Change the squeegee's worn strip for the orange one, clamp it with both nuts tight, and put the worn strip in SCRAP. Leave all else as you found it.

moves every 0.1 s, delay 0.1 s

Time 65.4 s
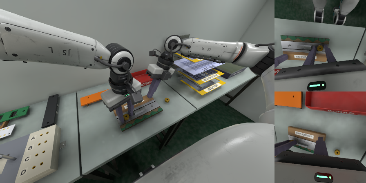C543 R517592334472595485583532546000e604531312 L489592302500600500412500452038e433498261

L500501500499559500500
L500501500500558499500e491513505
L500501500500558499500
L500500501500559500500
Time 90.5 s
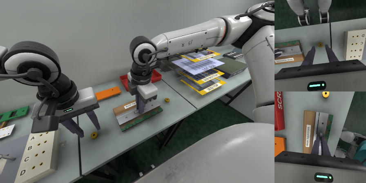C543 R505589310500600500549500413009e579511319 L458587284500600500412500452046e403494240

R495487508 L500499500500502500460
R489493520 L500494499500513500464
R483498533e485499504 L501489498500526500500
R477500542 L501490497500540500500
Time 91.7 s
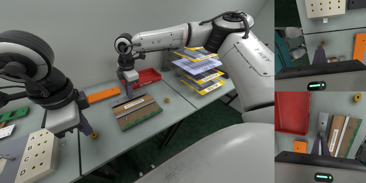C543 R490595336500600500549500413009e564517324 L460582281500600500471500596000e396506242

R500505500 L502500496500557500500e496513504
L502500496499557500500e497512504
L502500496499554500500e498511504
L502500497500542500500e498509503
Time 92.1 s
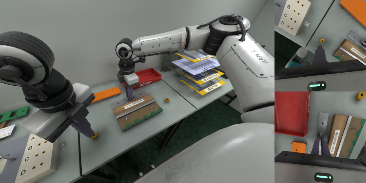C543 R490598336500600500549500413009e563518324 L460582279500600500553500585000e395511244

R500501500500500500523 L501500498500527500500
L500500499500514500500
hold
hold
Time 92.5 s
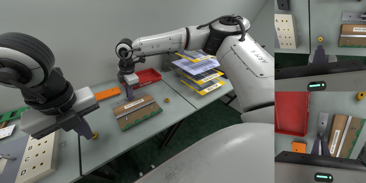C543 R490598336500600500549500413009e563518324 L461582279500600500579500561000e394513244

hold
hold
hold
hold
R500494500
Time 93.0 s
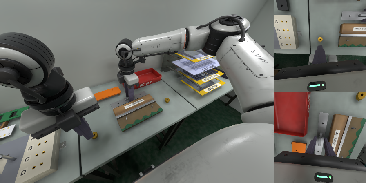C543 R490598336500600500549500413032e563518324 L461582279500600500579500561000e394513244

R500488500
R501478500
R503471499500497500500 L501500500
R511471496500488500500 L504500503500501500500
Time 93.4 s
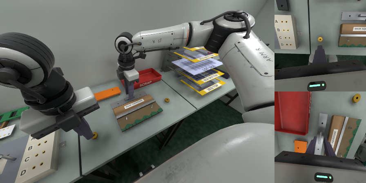C543 R491591336500600500549500413032e564516324 L461582279500600500579500561000e394513244

R522478494500477500468e524492494 L510500507500502500500
R536487490500464500500e537498492 L521501516500505500500
R547495486500453500500e547506490 L530501524500508500500
R553499485500446500500e552512487 L532501525500508500500
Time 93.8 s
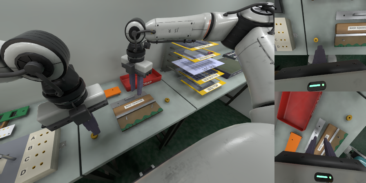C543 R503583332500600501581501441022e575512321 L467582284500600500582500557000e399513249

R554500484500444499500e551514483 L529502522500507500500
R551500485500447499500 L519508515500505500500
R546501486499452499500 L509513507
R535503490499463498500 L502513502501501499500
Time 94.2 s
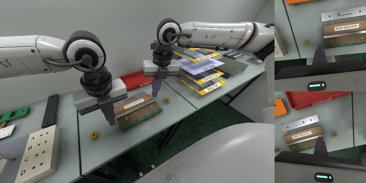C543 R527583325499600501597501526000e602521311 L478586292499600499587501549000e411515259

R524505493500474498500 L500510501
R513510496500486499500 L500506500
R505514499 L500503500
R501512500
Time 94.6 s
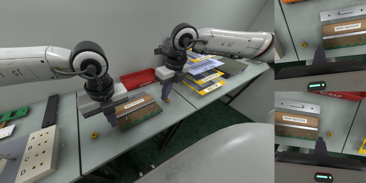C543 R534586323499600501587500549000e608525308 L478589292500600500587500548000e410516260

R500507500
R500504500500500500500
hold
R500500500
